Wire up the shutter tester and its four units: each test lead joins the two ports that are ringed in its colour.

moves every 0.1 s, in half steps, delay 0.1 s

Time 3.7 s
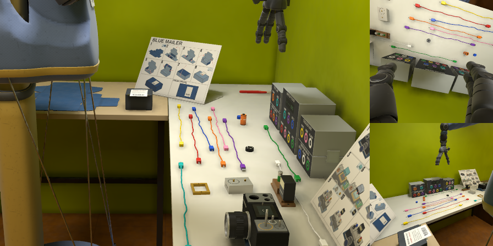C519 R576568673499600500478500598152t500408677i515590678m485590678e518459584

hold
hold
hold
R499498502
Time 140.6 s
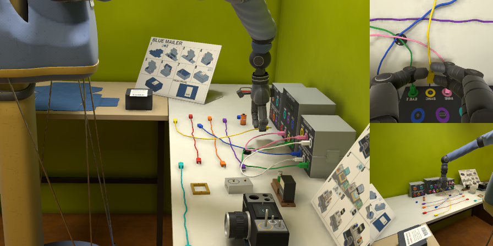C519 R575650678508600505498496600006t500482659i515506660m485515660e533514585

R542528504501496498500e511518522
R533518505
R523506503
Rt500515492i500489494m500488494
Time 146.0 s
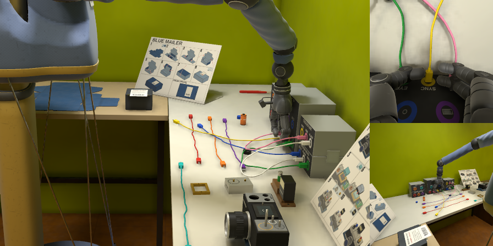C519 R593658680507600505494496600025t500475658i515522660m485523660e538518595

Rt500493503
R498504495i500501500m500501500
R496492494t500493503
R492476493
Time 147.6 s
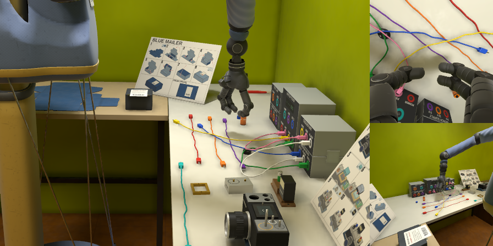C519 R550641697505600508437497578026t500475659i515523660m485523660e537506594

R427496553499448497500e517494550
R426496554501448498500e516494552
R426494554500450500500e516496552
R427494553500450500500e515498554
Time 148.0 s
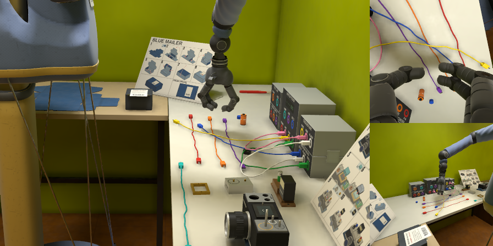C519 R536640707503600509414498551026t500475659i515523660m485523660e540504605

R427496553500448500500e514500555
R426496554501448498500e514502562
R428494555503450499500e511500563
R426494554502450501500
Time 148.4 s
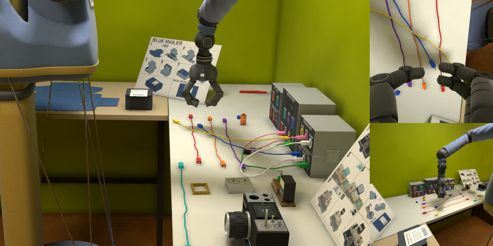C519 R518639720500600510400499509026t500475659i515523660m485523660e544503620

R428496551500450500500
R430496552501450498500
R436506546503450499500
R448516537502452501500e503514551
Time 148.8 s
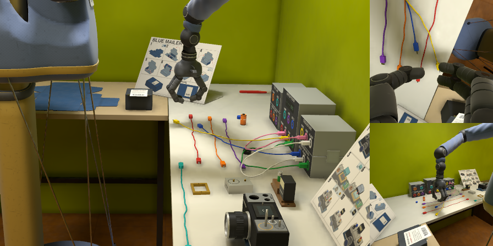C519 R503639731497599510405500470026t500475659i515523660m485523660e546503637

R469524524502462501500e501514539
R484526513500472500500e503520519
R494516504500484500500e503520499
Re501510492
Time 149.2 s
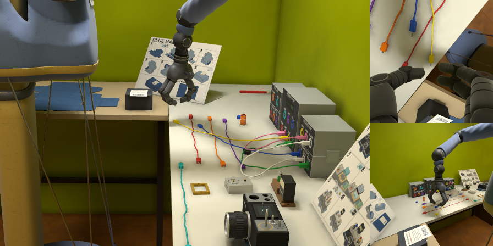C519 R495644737494599509418500443026t500475659i515523660m485523660e547505647

R498498499
hold
hold
hold
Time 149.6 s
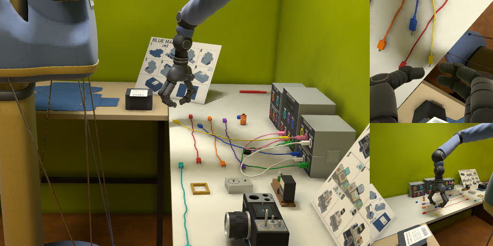C519 R495645736493599509419500441026t500475659i515523660m485523660e547507647

R499498502
hold
R499498502
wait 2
R499514502
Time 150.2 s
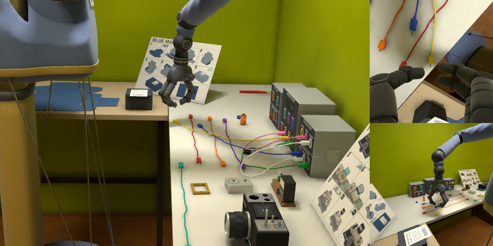C519 R495645737493599509419500441026t500475659i515523660m485523660e547507647

R500530500
R503550497
R504562495e502548494
R501562496e503548499
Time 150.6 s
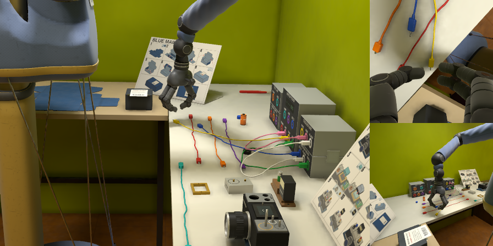C519 R496650736493599509419500441026t500475659i515523660m485523660e547512647

R500552500e501544498
R499540502e501536496
R496526500e501522496
R497510501
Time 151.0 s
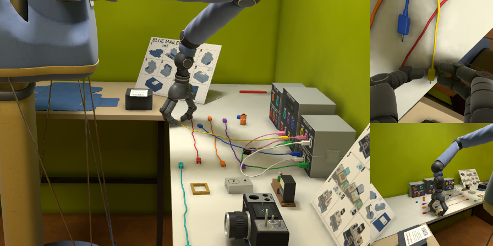C519 R496664736493599509419500441026t500475659i515523660m485523660e547522648

hold
Ri500501502
Ri500502503
Rt500503500i500498502m500496500
Rt500504500i500497502m500495500
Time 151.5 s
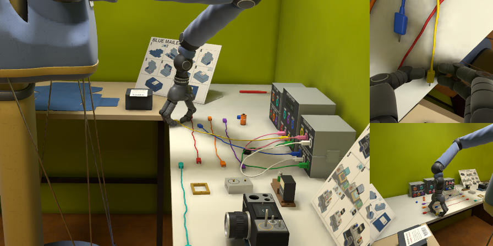C519 R496665736493599508419500441025t500475658i515523658m485523660e547522649

Rt500504500
R499500502t500503500i500497502m500495500
Rt500503500m500495500
Ri500497502m500495500
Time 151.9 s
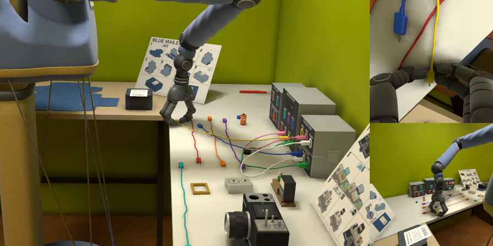C519 R496665735494599508419500442017t500479658i515519658m485519660e547522649

Rt500503501i500497502m500495500
Rt500498501i500497502m500501500
Ri500497502
Ri500497501
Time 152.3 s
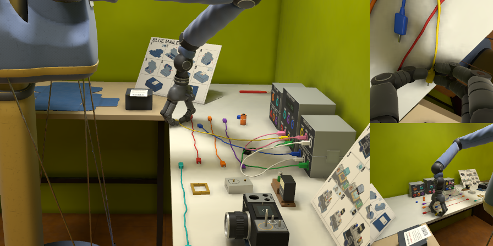C519 R496665735494599509419500441011t500481658i515515659m485515661e547522649

Ri500497501
Ri500497502
Ri500497502
Ri500497502
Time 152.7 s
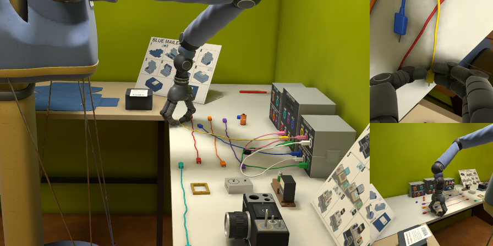C519 R496665735494599509419500441012t500480658i515512658m485517660e547522648

Rt500499500i500497501
Ri500496501
hold
Ri500500502
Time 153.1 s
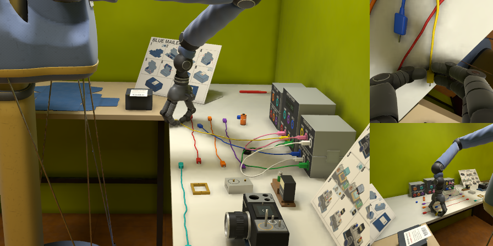C519 R496665735494599508419500442011t500479658i515508659m485517660e547522649

Rt500507498i500498499m500495498
Rt500513495i500494497m500491496
Rt500516492i500490495m500487494
Rt500515492m500488494
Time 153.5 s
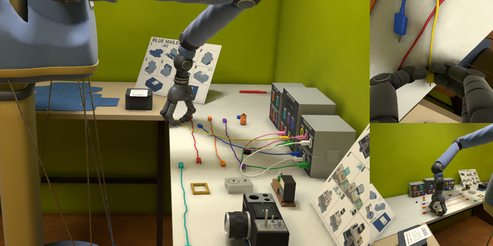C519 R496665735494599508419500442009t500480658i515507658m485516660e547522649

Ri500489495m500488494
hold
hold
R499490502
R499478502
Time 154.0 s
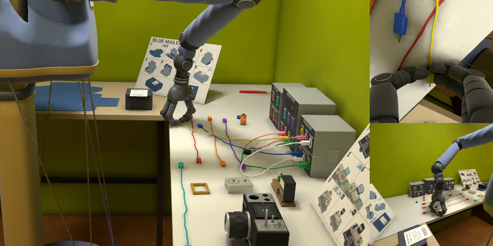C519 R496665735494599508419500442006t500482658i515507658m485515660e547522649

R501458496502504501500t500513493i500490495
R507438488503510499500t500511495i500492496m500491496
R522428468501522498500e497442443
R535426450499536497500t500512494i500491496m500490495
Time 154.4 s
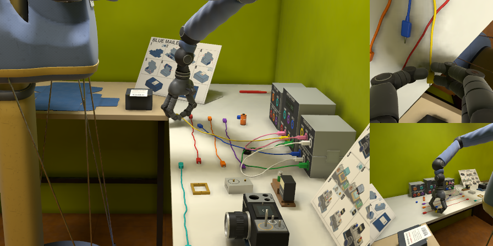C519 R497657734494599510417501445006t500482658i515507659m485515660e547516644

R542426439500544496500t500513493i500490495m500488494
R543428435501546496500t500515492i500488494m500487494
R549430431500546496500t500515491i500488493m500486493e478446400
R552438428500548496500e472448409
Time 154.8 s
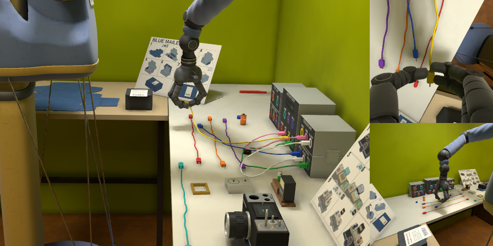C519 R505642723500599512405503469006t500483658i515507660m485515660e545503625

R557450424498550495500e470460402
R562464415498550495500e467474400
R566482410498550495500e465486404
R570492407495552496500e467496411
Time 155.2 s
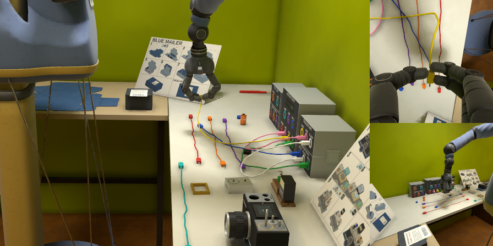C519 R518630706507599511400507506006t500483658i515507660m485515660e538494603

R568498405495552496500e465502415
R570498405496550494500e464502423
R570498407496550494500e464502428
R570496407495552496500e466504435
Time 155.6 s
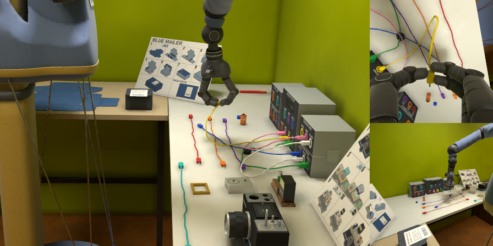C519 R536629682514599504413510548006t500483658i515507659m485515660e530493584

R568498405493552497500e470506445
R570498405493550495500e473506455
R571496408493550495500e475502460
R571498410494550498500e479502468
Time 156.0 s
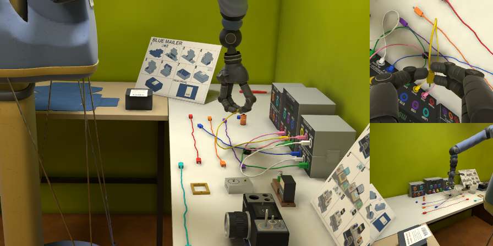C519 R552629661516599495438514577006t500483659i515507659m485515660e523494572

R572504417494550498500
R573510430493548497500t500514492i500489494m500488494
R571520457494544500500t500515492m500487494
R569528483494538498500t500516491i500488494m500486493
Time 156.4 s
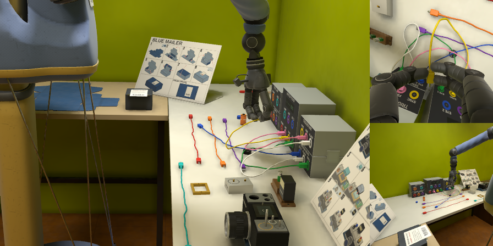C519 R568631642513598486471517594006t500483659i515507659m485515660e520495567

R565530498494528498500e534518548
R556526505496518499500
R543516506
R530510506499502497500
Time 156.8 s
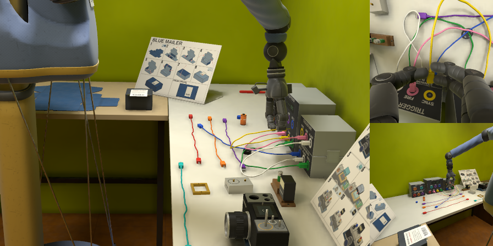C519 R582637639509598480492520598006t500483659i515507660m485515661e527499576

R516502504t500515492i500489494m500487494
Rt500512494i500491496m500490495
hold
Ri500491495
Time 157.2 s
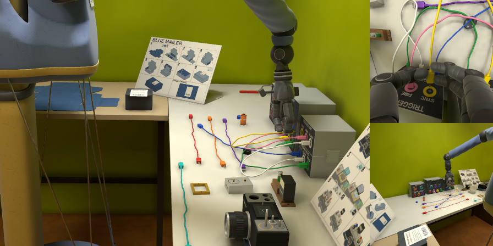C519 R588639639509598480494521598006t500483659i515507660m485515661e529500579

Rt500512493m500489495
hold
R502498501
R510498502500498500500
R514498503499498502500
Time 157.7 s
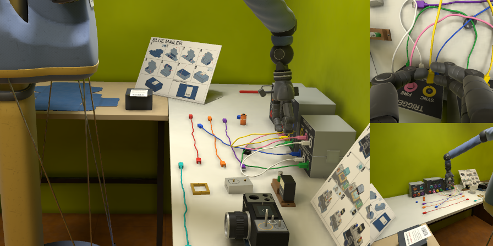C519 R588639639509597480494521598006t500482659i515507660m485515661e529501579

R512500503
R510502502
R508500501
R508498501
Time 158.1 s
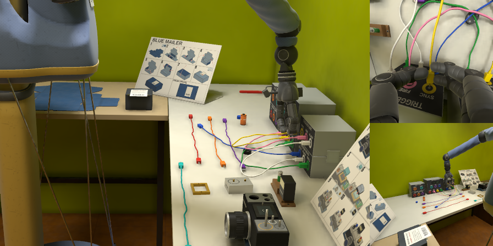C519 R591640640508598480493521598006t500482659i515507660m485515661e530501581

R510496502
R509496504
R507496503t500514492i500490494m500488493
Rt500515491i500489494m500487493
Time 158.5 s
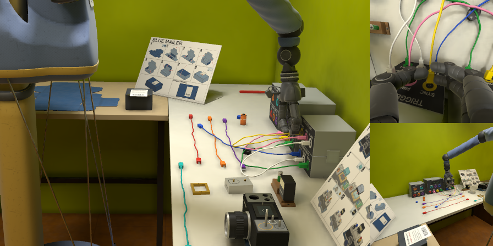C519 R593640640508598480493521598006t500482659i515507660m485515661e530502582

Rt500516490i500488493m500486492
hold
R506496502t500523485i500482489m500480489
R512496503t500528480i500478485m500476485e506502511
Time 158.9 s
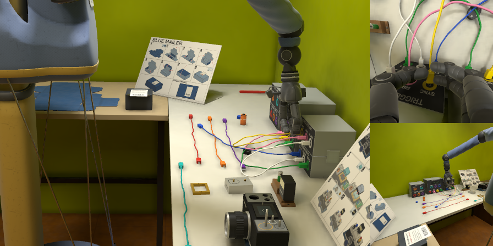C519 R594640640509598480493521598006t500482659i515507660m485515661e531502582

R518496503t500528479e507500514
R525494503i500478485m500476485
R526494504t500528479
hold
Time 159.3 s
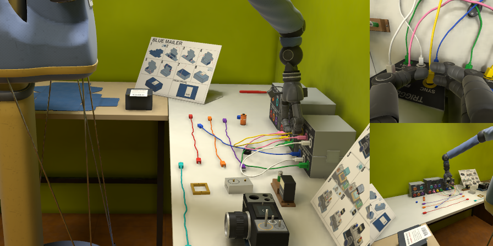C519 R595640640508598479493521597005t500483659i515506659m485514661e531501583

hold
R508498501
R497498501
R496498500
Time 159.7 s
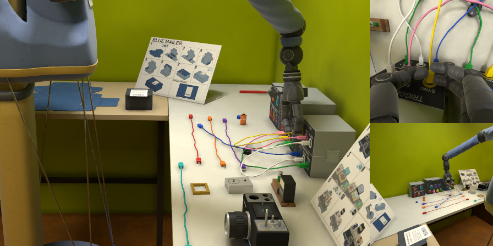C519 R595640640509597479493521598005t500483659i515506659m485514661e531501584

hold
hold
Rt500526481i500481488m500479487
R499498504t500514490i500495495m500490493
Rt500499497i500511500m500503498
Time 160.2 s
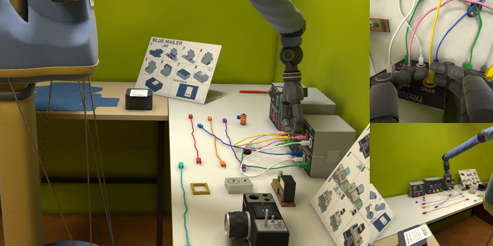C519 R595640640509598480493521598005t500483659i515506659m485514661e531501583

Rt500493499i500516501m500508499
Rt500492501i500516502m500509500
Rt500493502i500510502
Rt500498501i500503501m500502501
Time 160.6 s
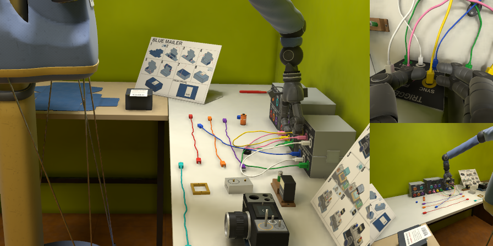C519 R595640640509598480493521598023t500476659i515522660m485522660e531501583

hold
Rt500502499m500499500
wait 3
R497496501
hold
hold
R497494501
hold
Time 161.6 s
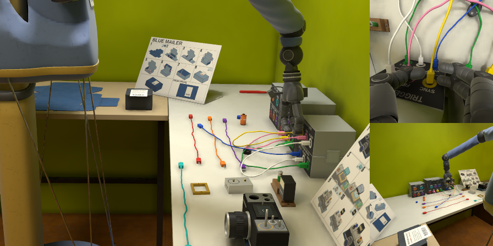C519 R595640640509598480493521598024t500476658i515523660m485523660e531501583

R497496501
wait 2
R494480504t500499501i500501500m500501500
R484460507
R455448504t500499500e482472475
